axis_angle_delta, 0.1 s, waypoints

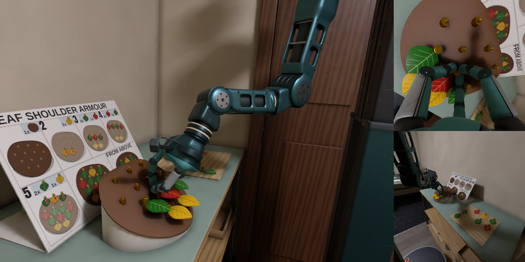R 390 336 101, 61 3 -79, 44 -84 31, 8, tips 0 -15 152, 6 4 152, -13 7 152. Base. Camera 99 794 356, 38 -90 -22, -92 -40 5

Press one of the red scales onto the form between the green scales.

position: -0.1 -0.3 -1.6; rotation: -0.92 -0.29 -0.25 0.3; gripper: 0.0; thumb: -0.1 1.5 -0.7; index: -1.0 -0.8 -0.6; middle: 1.5 -1.5 -1.0
base: 0.0 0.0 0.0
